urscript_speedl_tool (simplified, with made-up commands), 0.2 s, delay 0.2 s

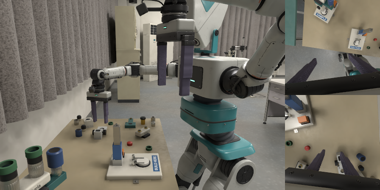R -237 402 1054, 1 100 0, -94 1 33, 60. L 81 104 539, 0 100 0, -31 0 95, 128. Base. Camera 1284, 0 24 97, 100 0 0

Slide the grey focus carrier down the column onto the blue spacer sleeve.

right: speedl(in_tool([-0.100, 0.066, 0.091, -0.02, -0.02, -0.55]), a=5)
right: rq_move(136)
left: speedl(in_tool([0.000, 0.000, 0.000, 0.00, 0.00, 0.00]), a=5)
left: rq_move(0)
set_base([0.000, 0.000, 0.00])
